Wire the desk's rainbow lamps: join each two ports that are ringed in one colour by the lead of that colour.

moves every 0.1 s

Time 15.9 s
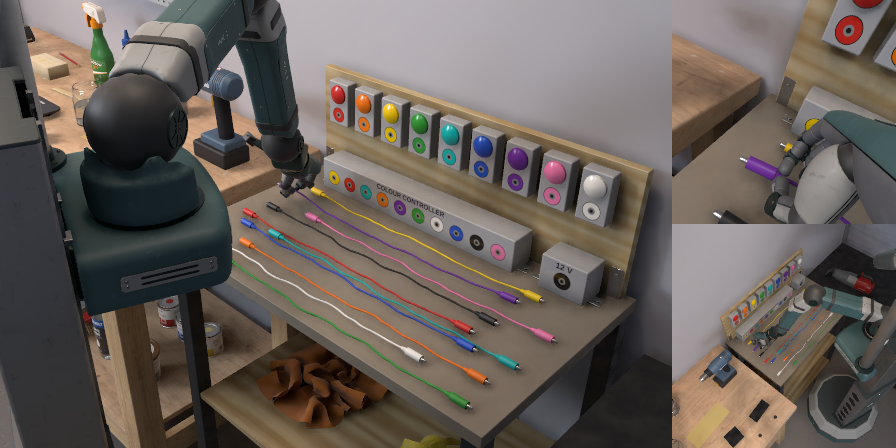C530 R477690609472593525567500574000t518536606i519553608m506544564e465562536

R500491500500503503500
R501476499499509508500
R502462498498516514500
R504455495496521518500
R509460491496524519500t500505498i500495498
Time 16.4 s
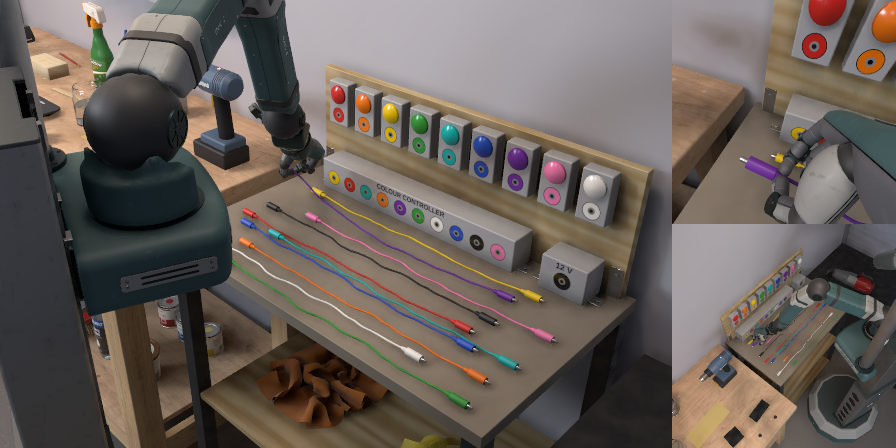C530 R477676608462588529579515559000t518536606i519553608m506545563e464551532

R515473486495525518500t501506497i501494497
R522489481495526517500i501495498
R528501477495527515500t501507497i501494497
R531509475495528514500t501506497i501495497
R532511474495528514500t501505498
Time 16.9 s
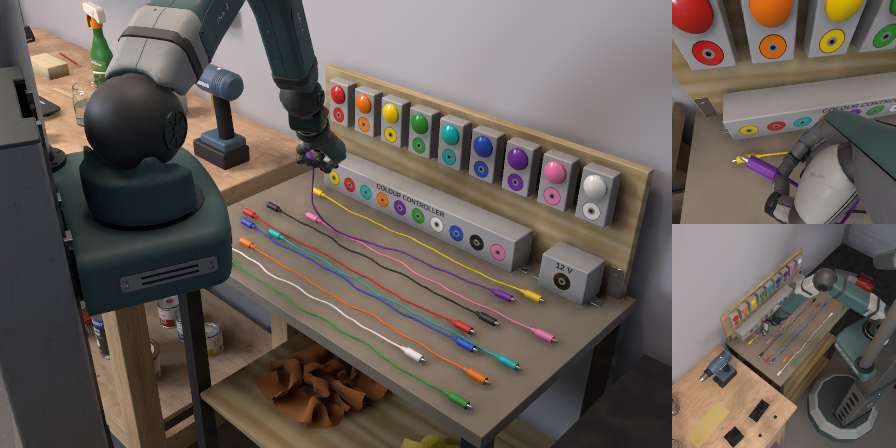C530 R488671599455578543589543516000t518537606i519553608m506545563e470543526

R532511474495528513500
R532510473495528512500
R532510473495529512500
R532510473495529512500
R532510474495529511500t500506497
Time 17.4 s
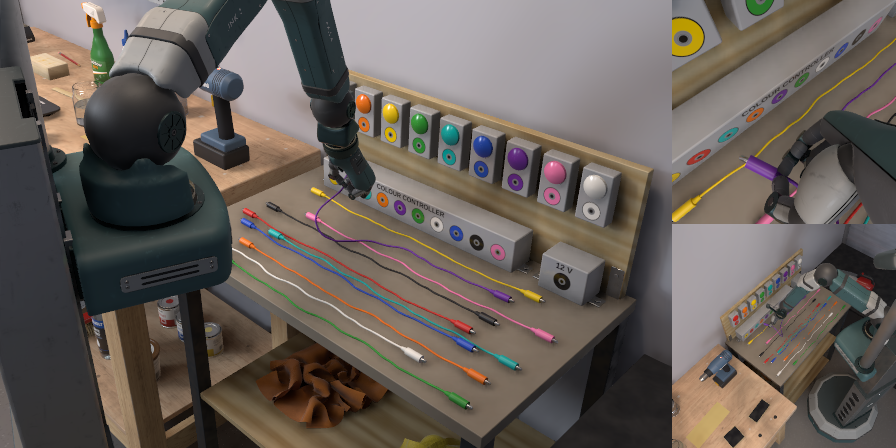C530 R504676587464573558573561468000t518536606i520553608m506545563e478545523

R532510474495530510500t501507496i501494496
R530515480496526508500t501508496i501493496
R526524491497518506500t501509495i501492495
R521529501498510503500t501510495i501491495
R517526508t501511494
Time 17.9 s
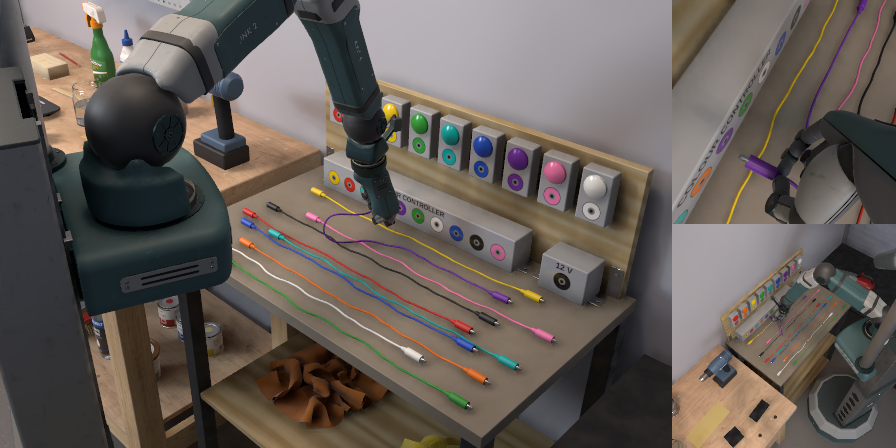C530 R519686580478573565547566441000t517537606i520552608m506545563e487554523

R512518508500501500500
R506508504t502509495i502492495
Rt501508496i501493496
Rt501505498i501496498
hold
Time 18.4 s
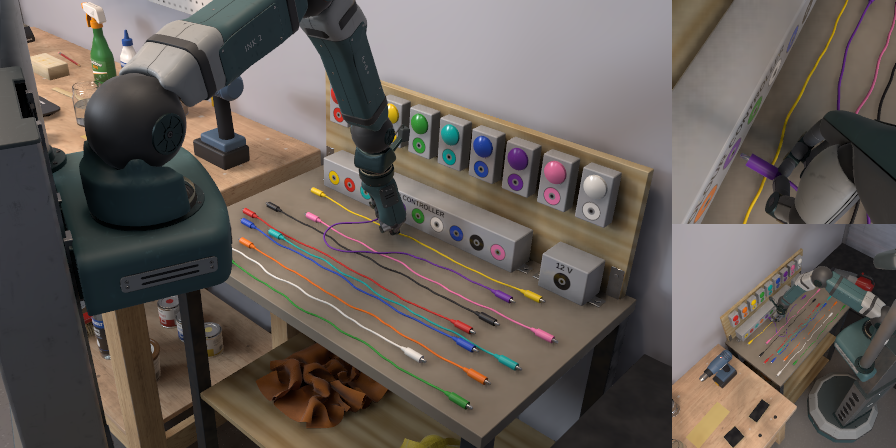C530 R522690582479573565546566440000t517537606i519552608m506545563e489560524

hold
hold
hold
hold
hold
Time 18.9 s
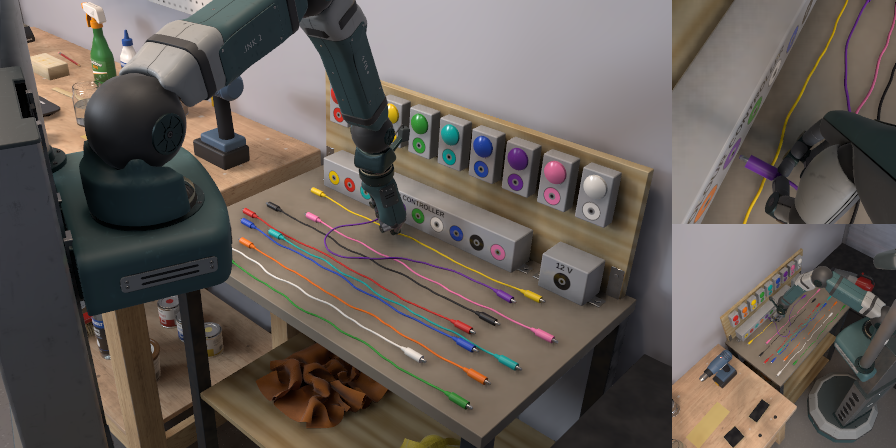C530 R522690582479573565546566441000t517537607i519553608m506545563e489560524

hold
R502500501498498501500
R503500502496496502500
R504500503
R503500503
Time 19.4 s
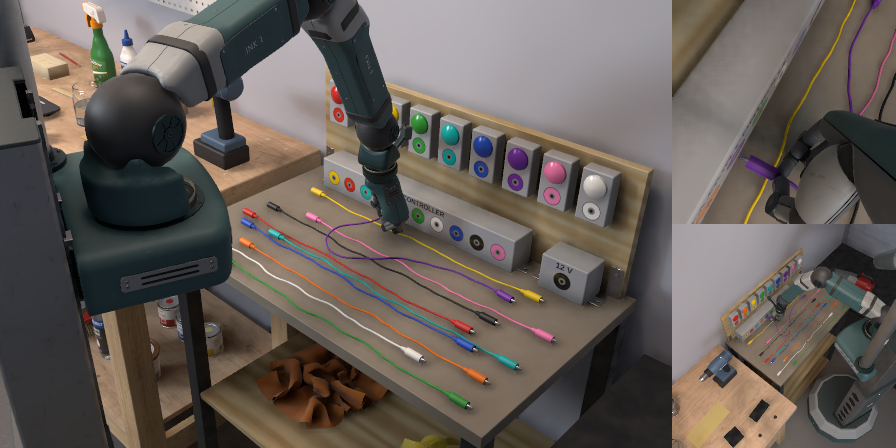C530 R523690583476575561547564440000t517537607i519553608m506545563e489561524

R503500503
R503500504
hold
Rt501506497i500495497
R501499501t502507497i501494497
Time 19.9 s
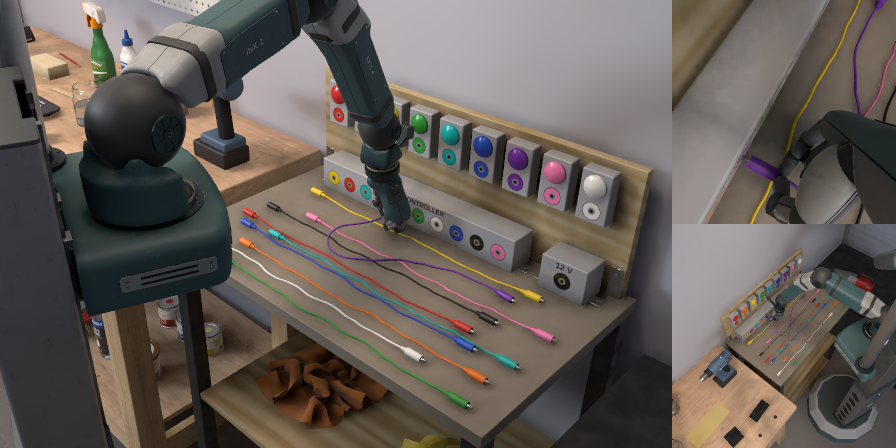C530 R523690584475575561547564440000t517537607i519553608m506545563e489562524

Rt502508496i502493496
Rt502509495i502491495
R502499502t502510494i501490494
R504499503t502511494
R504500504
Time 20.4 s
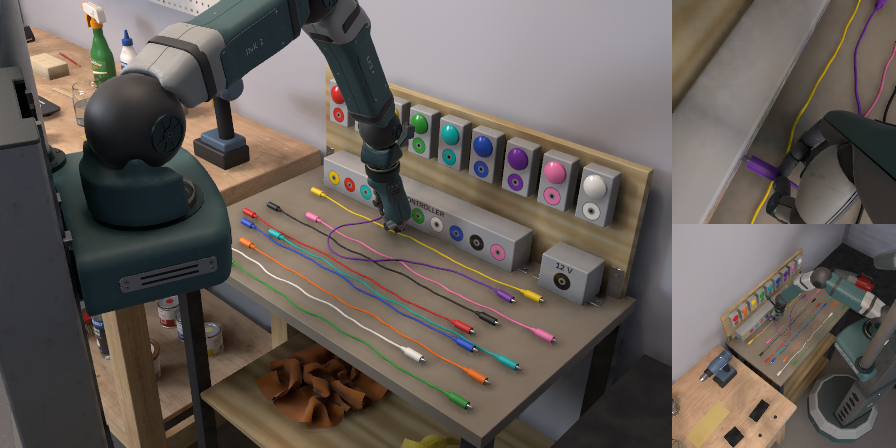C530 R524690584475575561547564440000t516537606i519552608m506545563e489562524

R505500504
R505499505
R505498506
R506498507
R507499507
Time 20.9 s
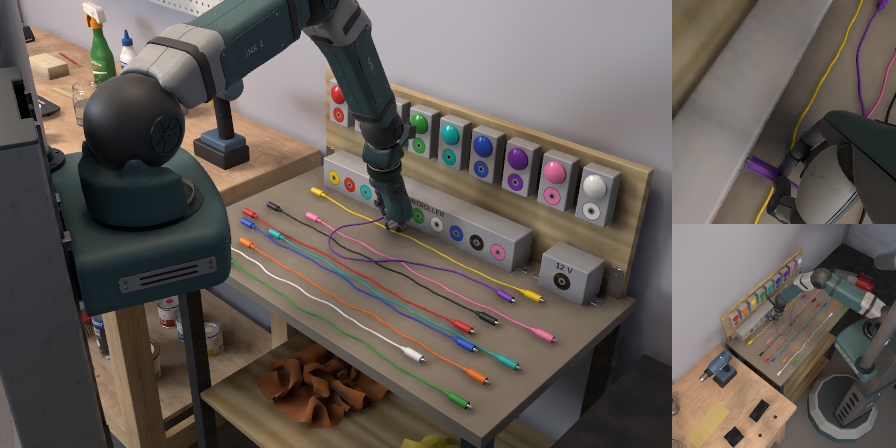C530 R524691585475575561547564439000t516537606i519552608m506545563e490563524

R507499508
R506499507
hold
R505499506
R503499504
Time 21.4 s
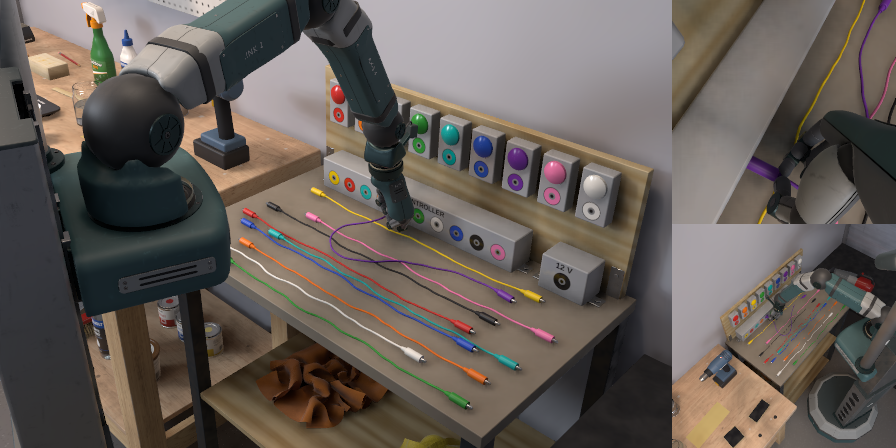C530 R525690585475575561547564439000t516537606i519552608m506545563e490564524

R501499502
R499499500
R498499499
hold
Rt502508496i501493496
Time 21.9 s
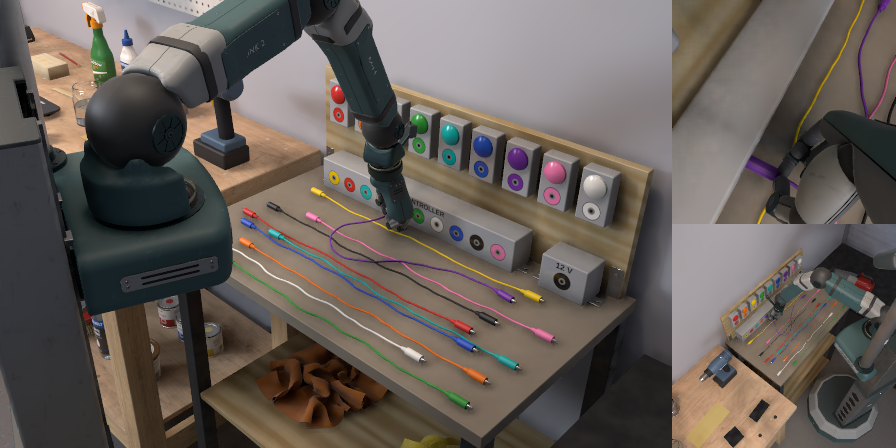C530 R525690585476575561547564440000t517537607i519552608m506545563e490563524

Rt501505497i501495497
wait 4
R499500499
hold
Rt501506497
Rt501507497i501494497
Rt501508496i501493496
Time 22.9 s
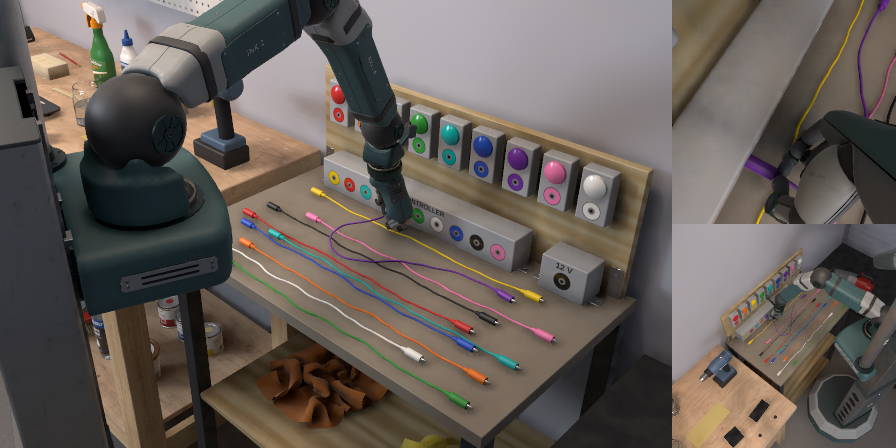C530 R525690585476575561547564440000t518537607i520552608m506545563e490563524

Rt501507496i501494496m500500501
Rt500502498i499500498m500499505
Rt500496499i499508499m500501507
Rt500494500i499510500m500499509
Rt500494501i498509501m500499507
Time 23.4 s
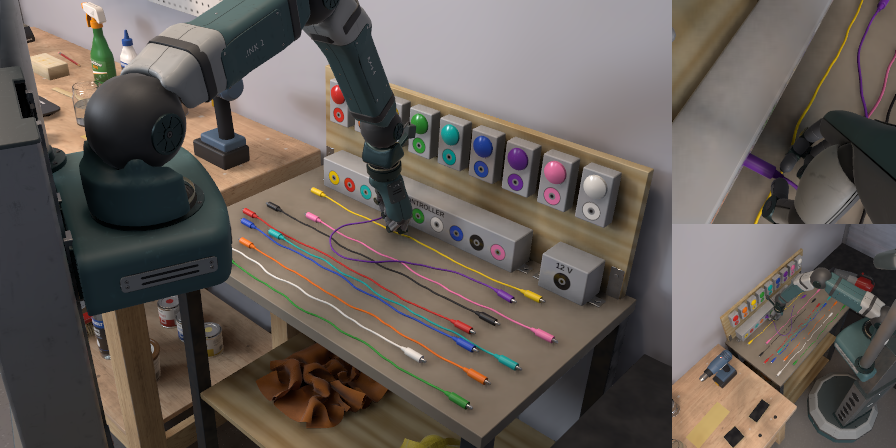C530 R524690585475575561547564440005t518532606i519561607m506544572e490563524

Rt500497501
Ri499501500
hold
R500499500
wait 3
R500489492
R499477483500499499500
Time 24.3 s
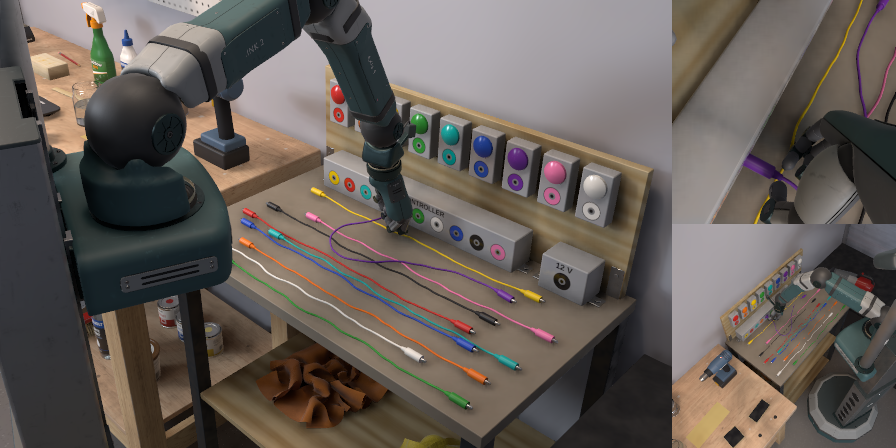C530 R524689584476575561547564440007t518531607i518563608m506543574e489561524

R499466472501495498500
R501465466501489496500
R511477469501481493500
R521492476501474490500
R527500480500471487500
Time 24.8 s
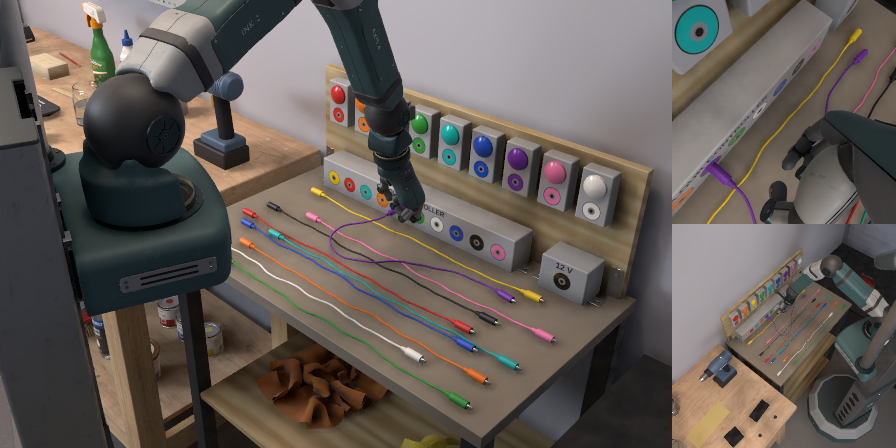C530 R528676569469577556567560455007t518531607i518563608m506543574e492545514

R528501481500471486500
R527500480499471485500
R527500480497471484500
R527500480496472484500
R526500480495473483500
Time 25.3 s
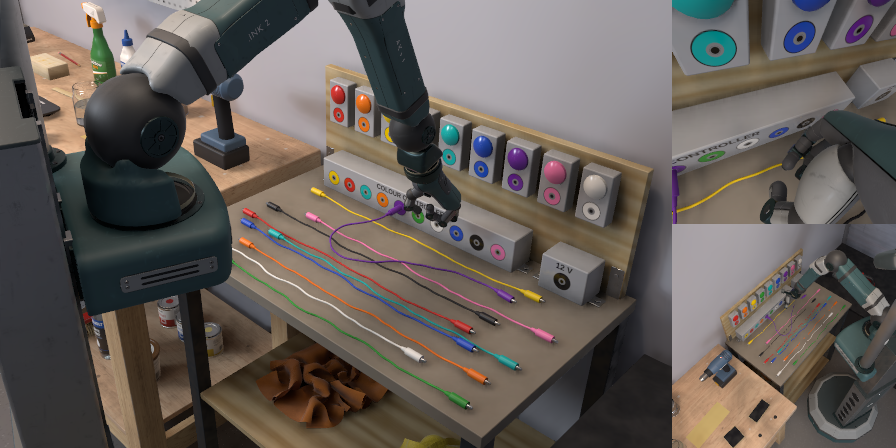C530 R542677559467587536593537496007t518531607i518563608m506543574e499546508

R526500480494473483500
R525500480493473482500
R525500481492474481500
R524500480491474481500
R524500480490475481500
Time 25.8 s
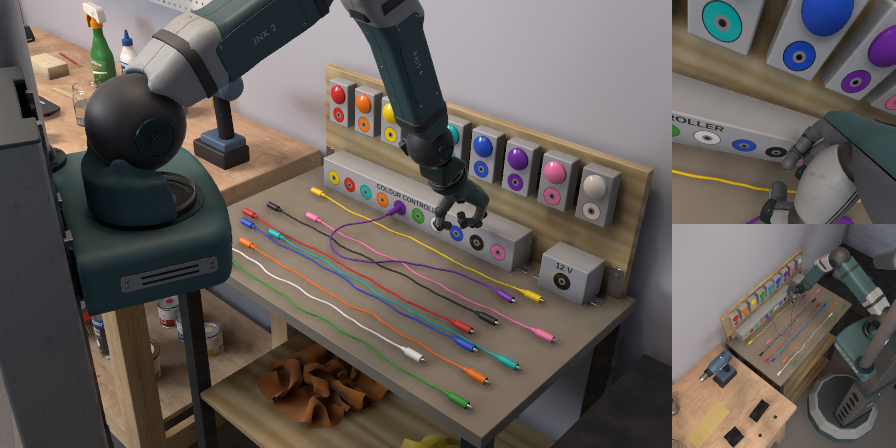C530 R555677548485598512592509538007t518531607i518563608m506543574e504546502

R524500480489476481500
R524501480488476480500
R524501480487477480500
R524502480486478480500
R523502480485478480500
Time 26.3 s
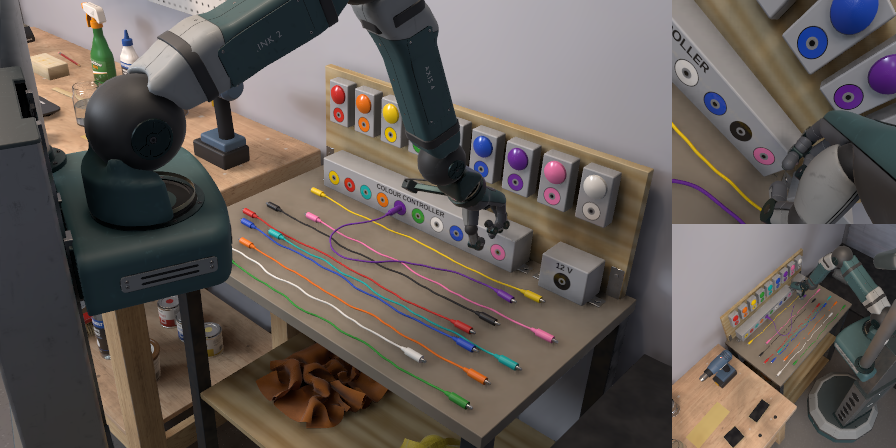C530 R569678538520598491569493572007t518531607i518563608m506543574e508549498

R523502479484479479500
R523504479483480479500
R523511480483483481500
R522519482485486484500
R516527488491492490500
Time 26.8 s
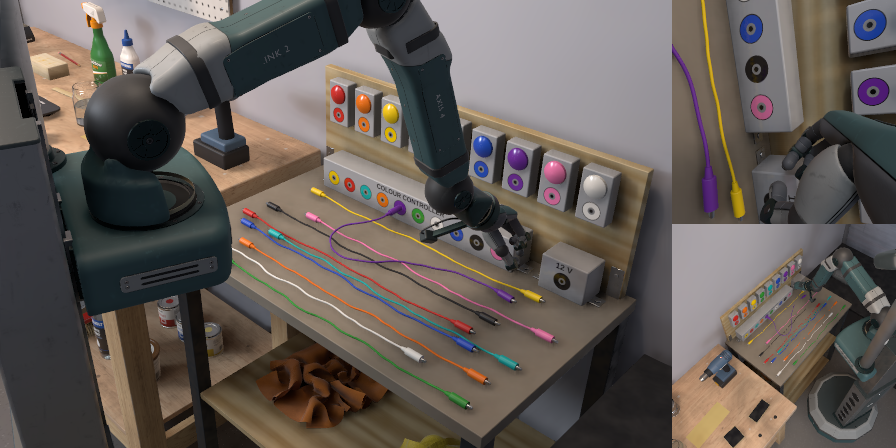C530 R582681528556580477540498592007t518531607i518563608m506543574e513557495

R511529493496497495500
R505519497
hold
hold
hold
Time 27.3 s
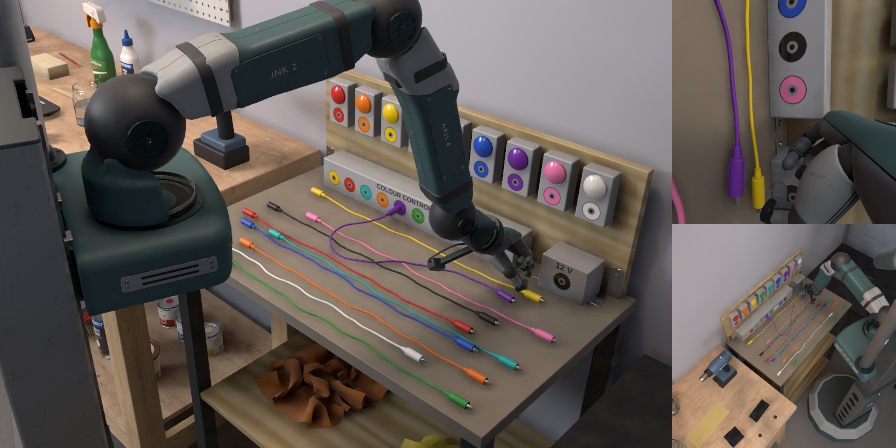C530 R585689526560576476537500593007t518531607i518563608m506543574e516565495

hold
hold
R500500501
hold
hold
R501500500
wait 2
R500507500
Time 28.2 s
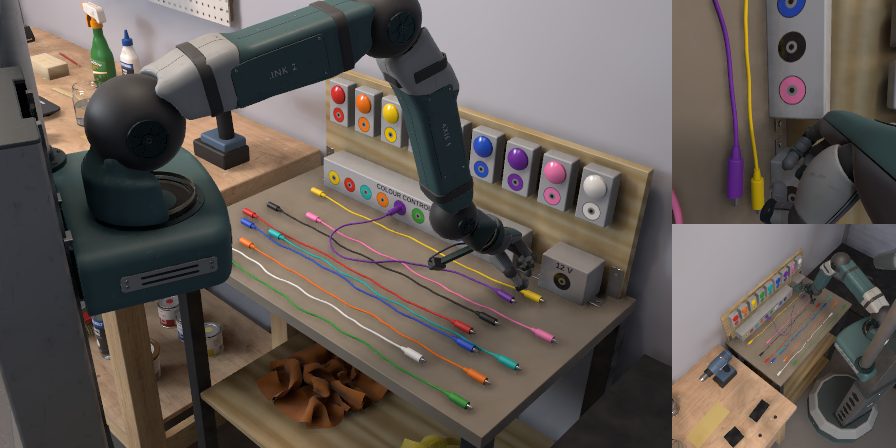C530 R585689526560576476537500593007t518531607i518563608m506543574e516565495

R500514499
R500518499
R500516499
R499510500
hold
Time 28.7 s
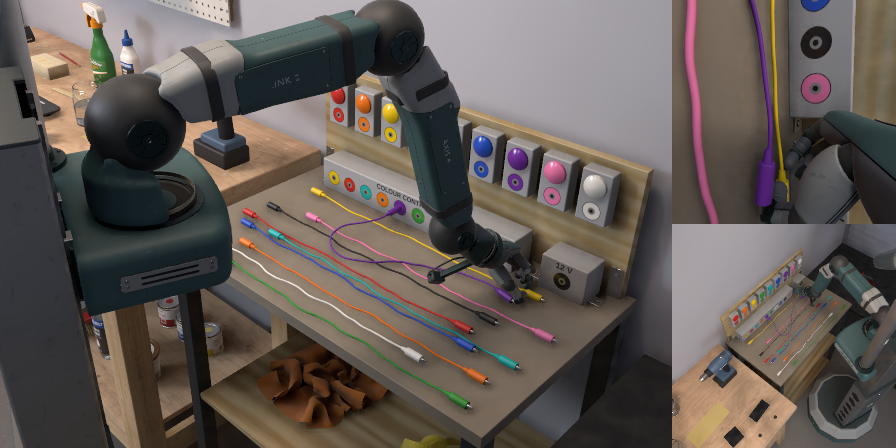C530 R585696526560576476538500593007t517531606i518563608m506543574e517571496

hold
Rt501500500
Rt501505500i501495500
hold
Ri501495500
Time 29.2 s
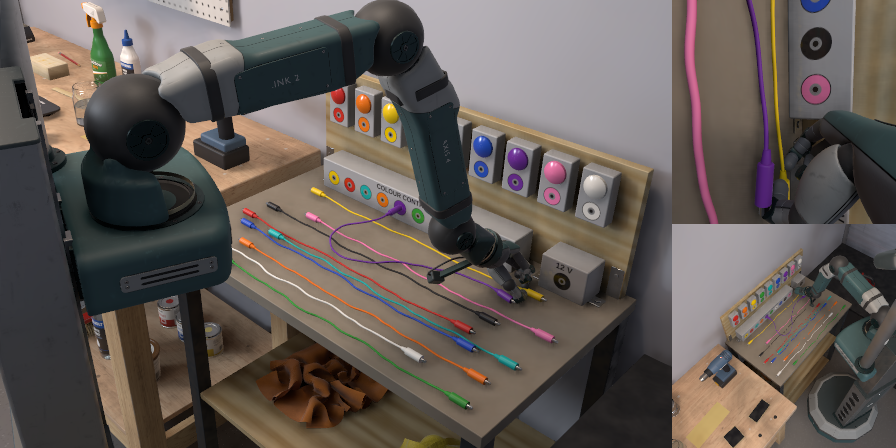C530 R585696526560576476537500593002t517534606i518560608m506543574e517571496

Ri500495500
Ri500495500
Rt500499499i500499499
Rt501504497i501495497m500500498
Rt501508496i502492496m500500497
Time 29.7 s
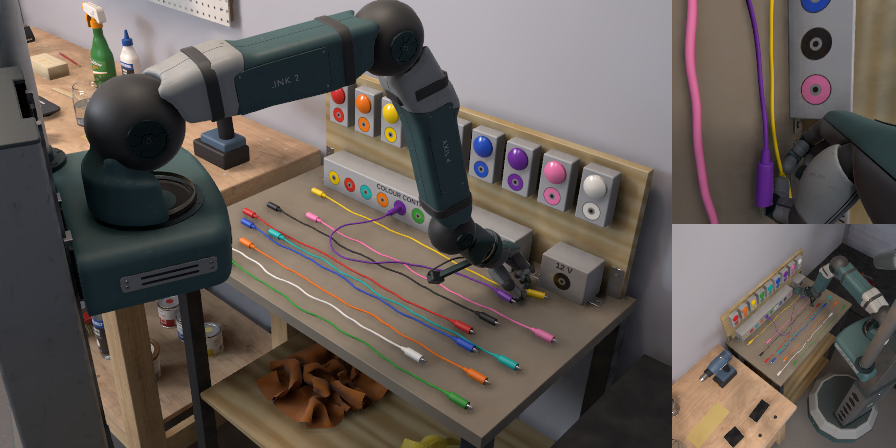C530 R585696526560576476537500593000t518536605i519555607m506543574e517571496

R500500499t501509496i501491496m500500497
R499493498i501491496m500500497
R498485497t501510495m500500497
R498480497t501507496i501494497m500500497
R498481498t501504497i501497498m500500497
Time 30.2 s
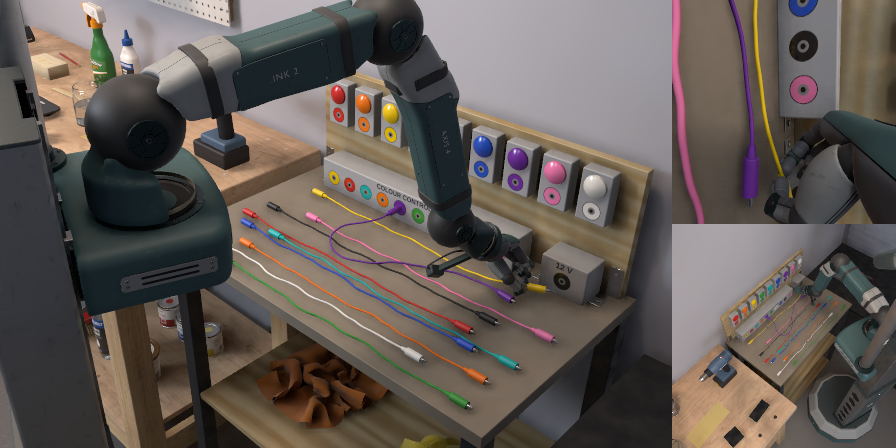C530 R584691525560576476538500593000t517536606i519555608m507543569e516566495

R499488499m500500497
Rm500500497
Rt500504498m500500497
hold
hold
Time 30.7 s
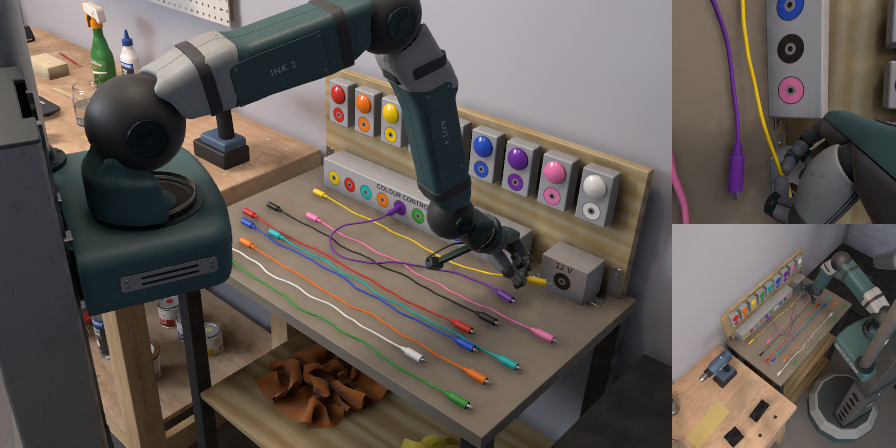C530 R584688525560576476538500593000t518536606i519555608m507543564e516564495

Ri500496498m500501499
hold
hold
hold
R499485499496497500500
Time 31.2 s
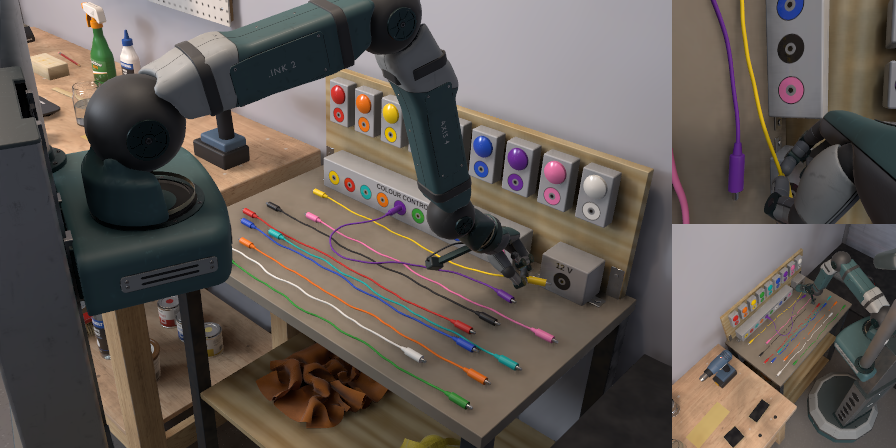C530 R584688525560576476538500593000t518536606i519555608m507544563e516564495

R497468499491493499500
R493453502487488499500t500505498i501495497m500501499
R487449507485485499500t500504499
R477457520487484500500
R467471531490484501500t501506498i501494497
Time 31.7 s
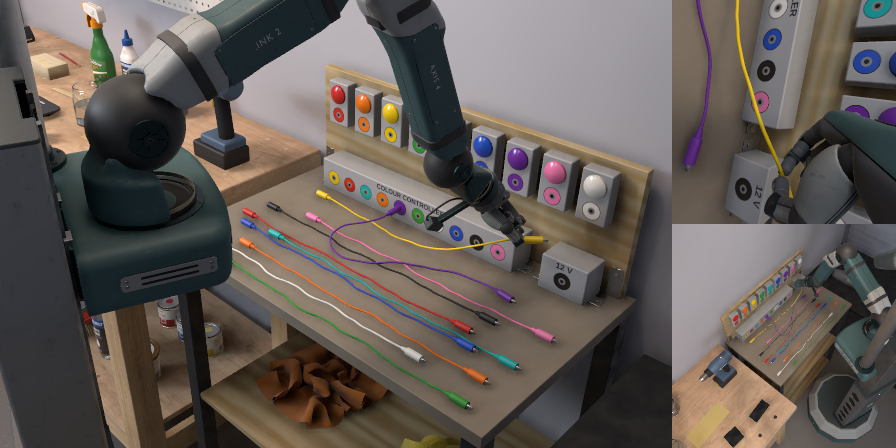C530 R579668528566570474518519597000t517536606i519554607m507545562e507544494

R460484540493484502500t501507496
R458490543494485502500t501508495i501493496
R457492544495486502500t501507496i501494497
R457493543496486502500t501508495i501493496
R457493544496486502500t501509495i502492496
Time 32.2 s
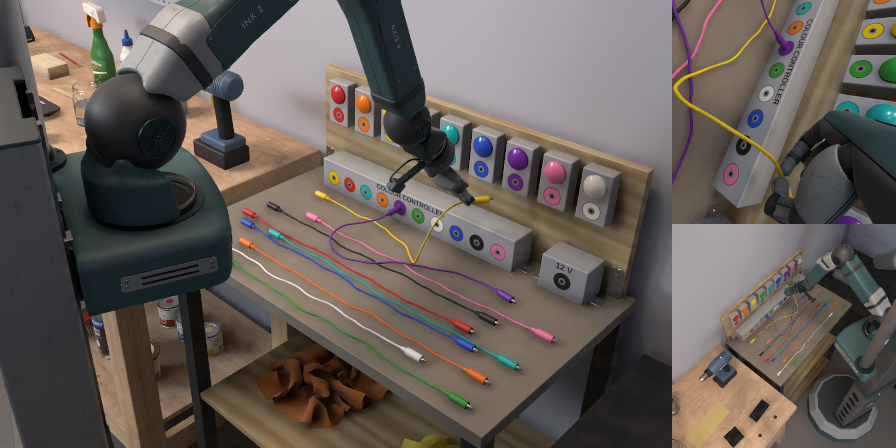C530 R558661549570570485492529595000t518536607i519554607m507545562e495536503

R457493544496486502500i501493496
R457492545496486502500i501492496
R456492544496486502500t501511494i501491495
R456493544496486501500t501508496i501493497
R457493545496486501500t501507496i501494497
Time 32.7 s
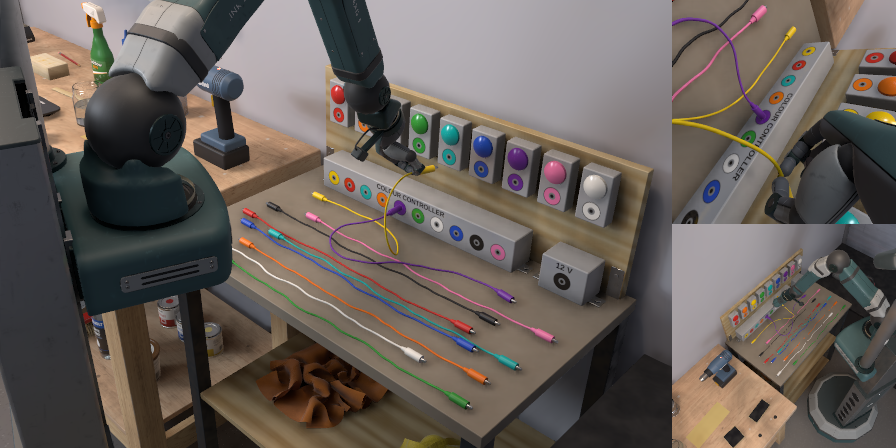C530 R536658572571571497468536588000t517536607i519554608m507545562e483533512

R456493545495485501500t501506497i501495498
R457493544495486501500t501504499i501497499
R464495543496487500500t501505498i501496498
R474499541497490500500t501506498i501495498
R492503533498494500500t501507497i501494497
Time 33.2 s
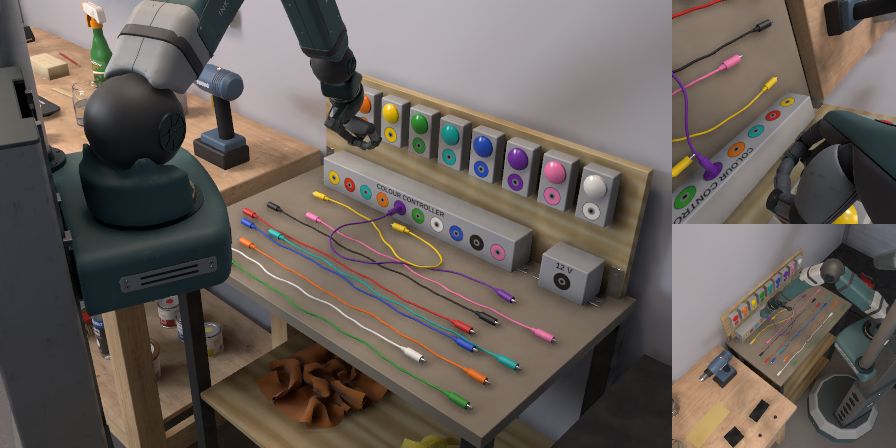C530 R518655594570571507449542575000t518540605i520550607m507545562e473536520

R506505523t501509496i501493496
R508503511t501510495i500492495
Rt501506497i499494497m500501499
Rt501501499i500499499m500501498
Rm500499501
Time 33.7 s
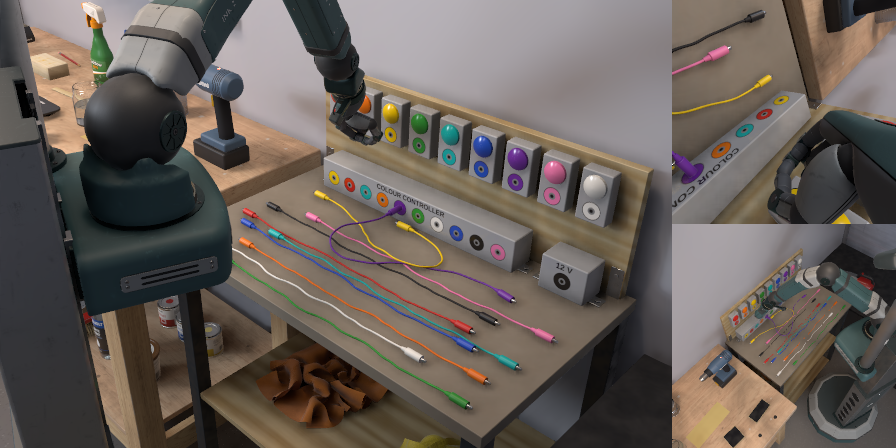C530 R520656600570571508448543574000t517540606i519550607m507546561e474540523

R500500500500500500500t501501499i501500499m500498504
Rm500498505
hold
R500501498501505503500t500499500i499501500m500500503
R500502496503512507500t500494500i499507501m500500505
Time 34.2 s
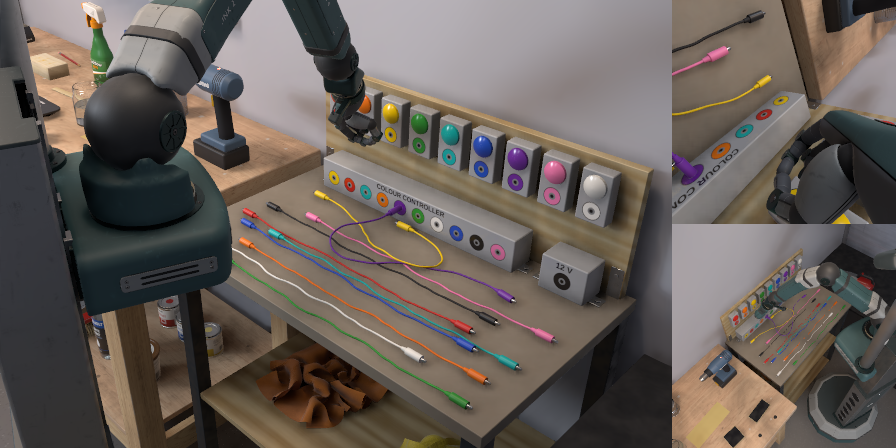C530 R519656600569572507449542575000t517539606i520552607m507544567e474540523

R499502494505519511500t500491502i498511501m500500506
R499502493505523514500t500492501i499510501m500500506
R499503493506526515500i499506500
R499504493506526515500
R499504492506526515500
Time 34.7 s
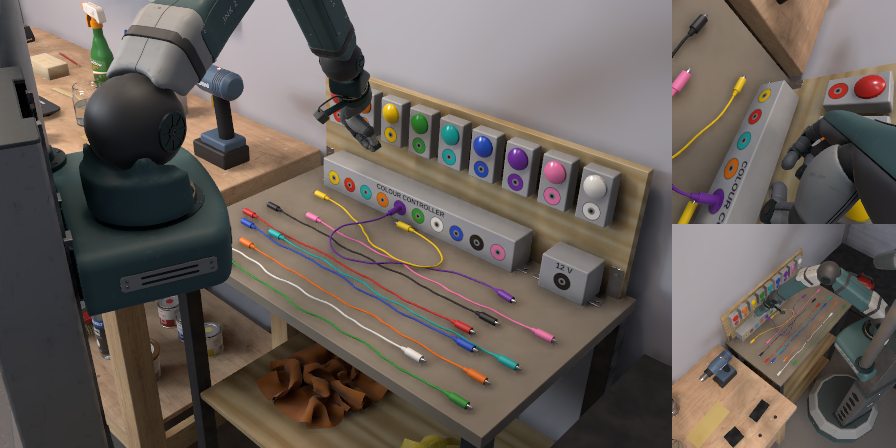C530 R518659596550586490475525594008t517530607i518564608m507544574e475540522

R500504491506526515500t500501500i500499500
R500504491506526514500
R500504491506526514500
R500504491506527514500
R500504491506527514500
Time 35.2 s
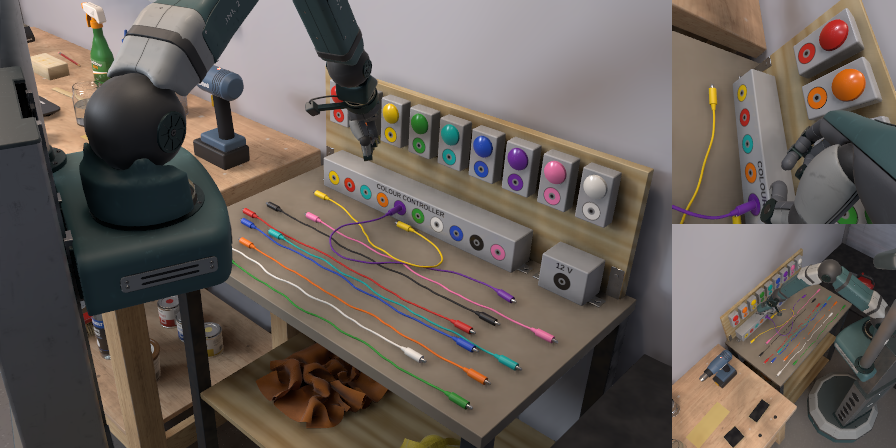C530 R517661591519597483517514598007t517531607i518563608m507544574e477539520

R500504490506527514500
R500505490506526513500
R500506490506527513500
R501506491506527513500
R502506491506527513500
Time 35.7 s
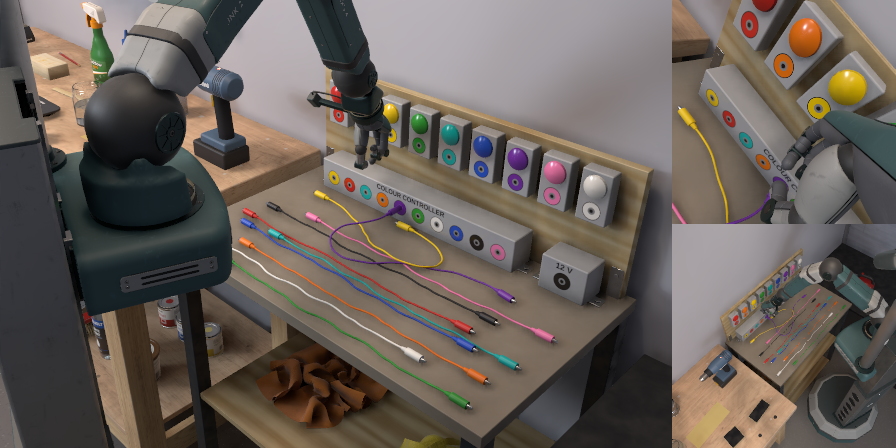C530 R516664587489599492557513581007t517531607i518563608m507544574e480539519

R502507491506527513500
R502507491506527512500
R502507491506527512500
R503507492506527512500
R503508492506527512500
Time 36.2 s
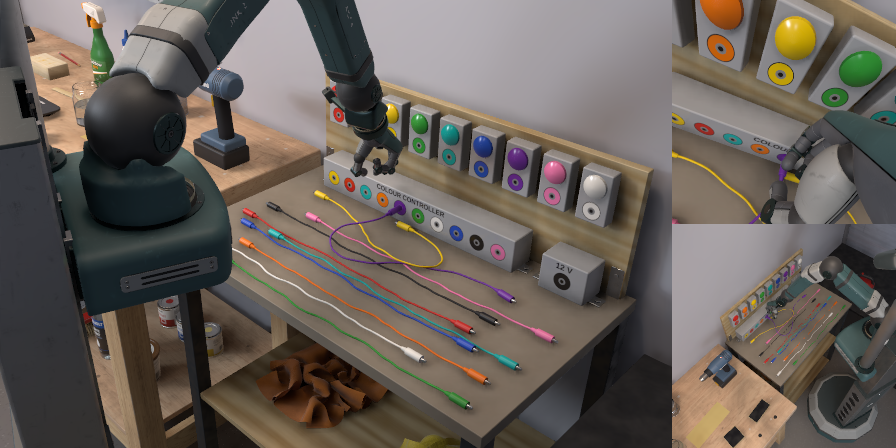C530 R516667583468594513585522548007t517531607i518563608m507544574e482540518

R503509492507528512500
R503509492507528512500
R503509493506527512500
R502509493506527512500
R502509493506528512500
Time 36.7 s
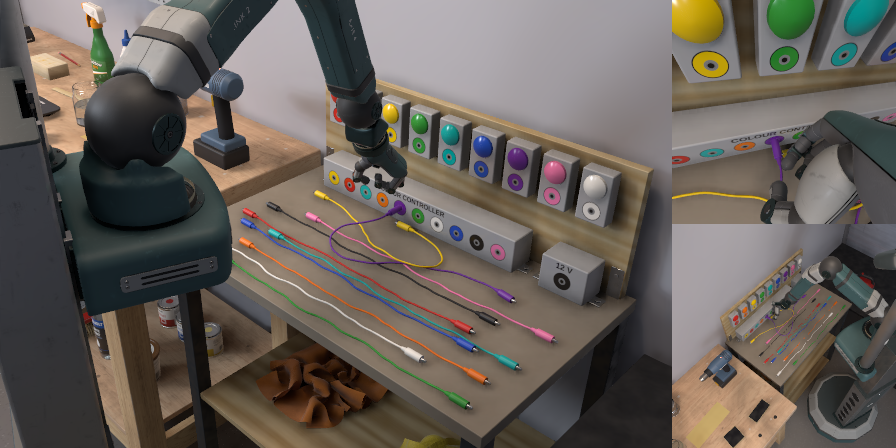C530 R517672581462583541592539506007t517531607i518563608m507544574e484542518

R502509493507528512500
R502509493507528511500
R502509493506527511500
R502509493506528512500
R501509494506528512500
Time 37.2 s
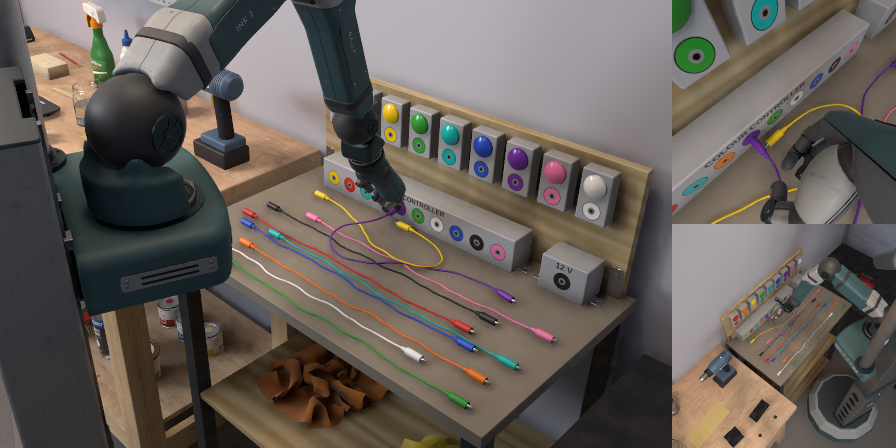C530 R518676578473570566576558469007t517531607i518563608m507544574e486545518

R504510498506527511500
R509511503506526510500
R518511513504519507500
R526509523502511504500
R528508526
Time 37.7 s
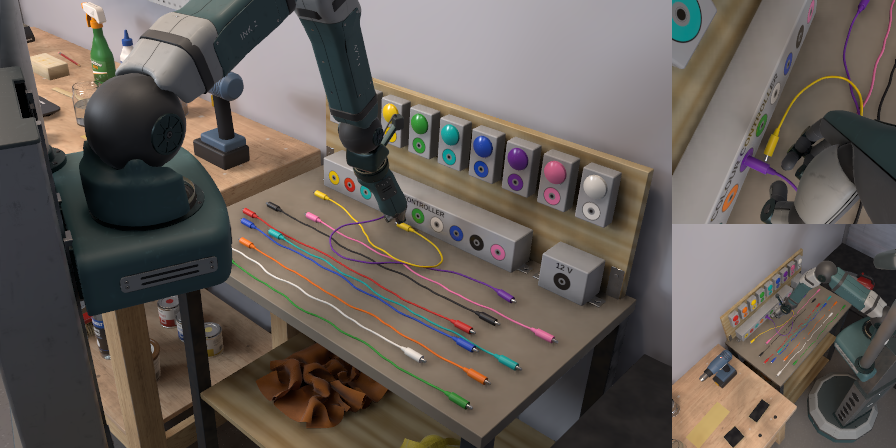C530 R523680582490561578551570451007t517531607i518563608m507544574e488552521

R525506523
R516504514
R507501505
hold
hold
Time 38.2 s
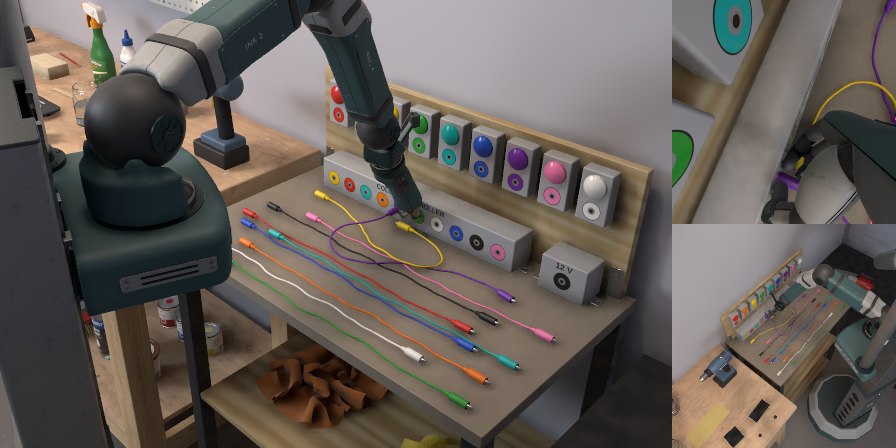C530 R532682590492562578550571450007t517531607i518563608m507544574e490558522

R501508500
R501515500t501499500
R501517499i499501500
R499513499
R496507495t502500500
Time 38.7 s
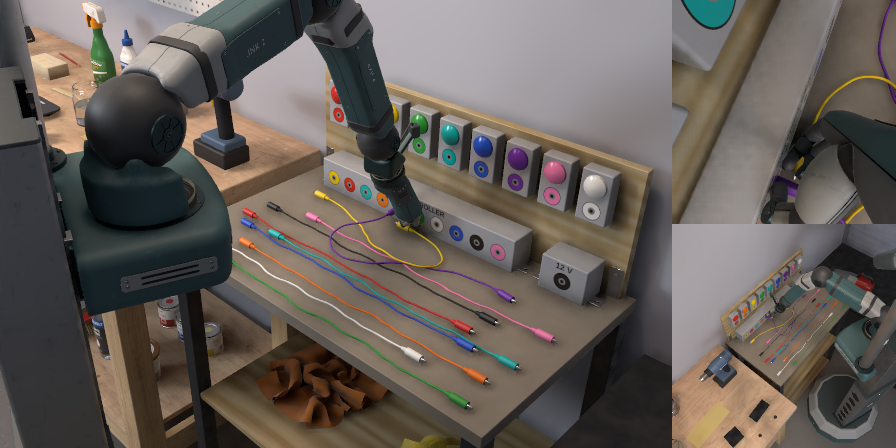C530 R532688590492561578550571450008t517530606i518563608m507544574e491562523

R492503492t501500500
R490502490
R489502490
R488502491t499500500
R488502490i499503501
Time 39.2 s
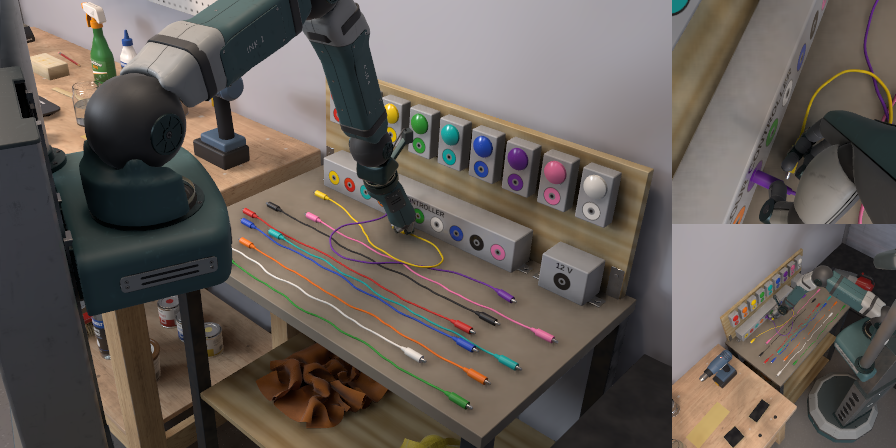C530 R528689585492561579550571450007t518530606i518561607m507544574e490560523

R488501491i499503502
R489500492
R490495493501500500500
R492491493i500499499
R496483497
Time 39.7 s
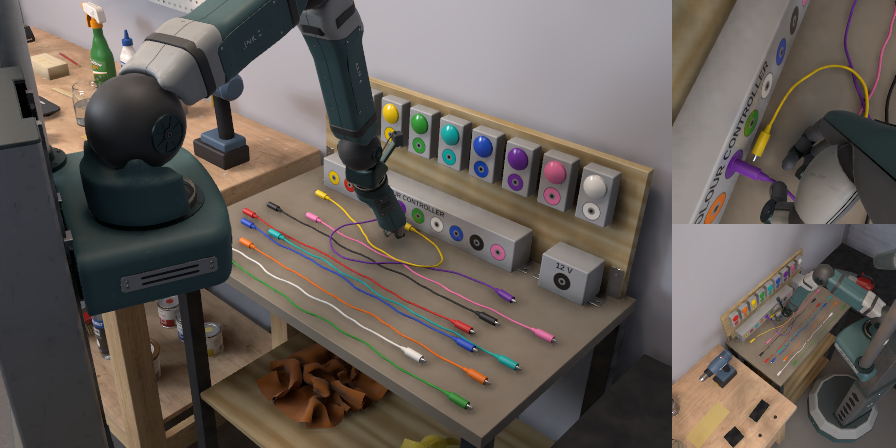C530 R523687581492561579550571451008t517530606i517564608m507544574e489556522

R499480500
R501485501
R500494500
hold
hold
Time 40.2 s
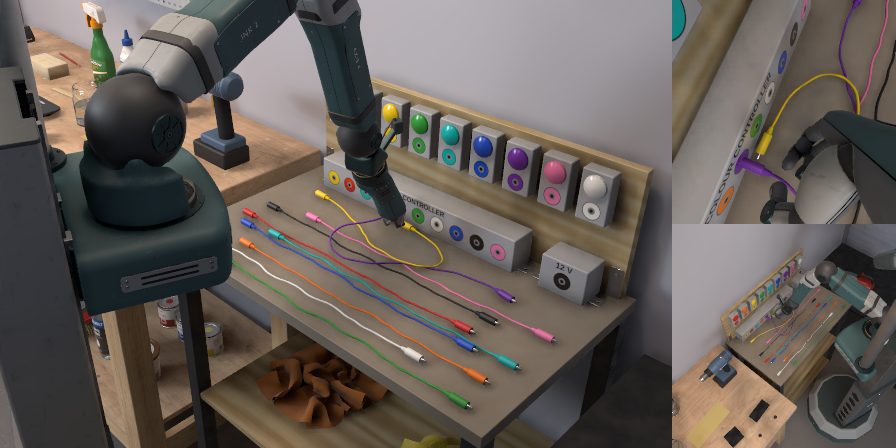C530 R523681581492561579550571451008t517530606i518563608m507544574e487551521

R496491488
R491481475500501500500
R487471463499501500500
R486469458499500499500
R487472462499500499500
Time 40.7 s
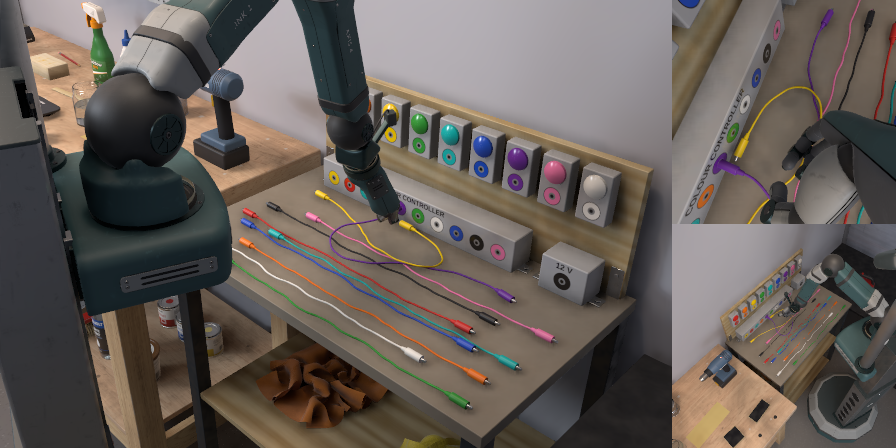C530 R519671568493561579550570450008t517530606i518563608m507544574e485538514

R490479471
R494488484
hold
hold
hold
